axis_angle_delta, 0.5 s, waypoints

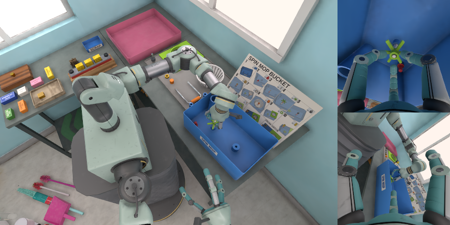R 263 -251 291, -1 100 -7, 93 4 38, 142, tips 0 -82 147, 71 41 147, -71 41 147. L 478 34 103, 2 13 -99, -17 -98 -13, 36, tips 0 26 146, 22 -13 147, -23 -13 146. Base. Camera 161 -353 984, 10 50 -86, 95 -31 -8

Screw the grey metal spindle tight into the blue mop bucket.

right position: -0.1 0.0 0.0; rotation: -0.89 -0.38 -0.24 0.1
left position: -1.9 6.8 8.0; rotation: -0.22 -0.41 0.88 21.7; gripper: 4.4; thumb: 0.0 0.4 0.0; index: 0.4 -0.2 0.0; middle: -0.3 -0.2 0.0
base: 0.0 0.0 0.0
